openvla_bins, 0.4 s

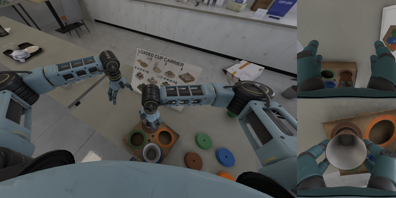R 9 115 544, 0 56 83, 63 64 -44, 62, tips 19 -39 131, 19 39 131, -19 38 131, -19 -38 131. L -159 -30 599, 0 56 83, 66 -62 42, 112, tips 18 66 131, 19 -66 131, -19 -66 131, -19 66 131. Base. Head 6 56. Camera 631, 0 -55 -83

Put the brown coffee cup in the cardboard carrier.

128 138 143 129 129 128 109 128 128 128 128 128 128 128 128 128 128 128 128 128 128 128 128 128 128 255 128 128 128 128 128 128 128 128 128 128 128 128 128 128 128 128 128
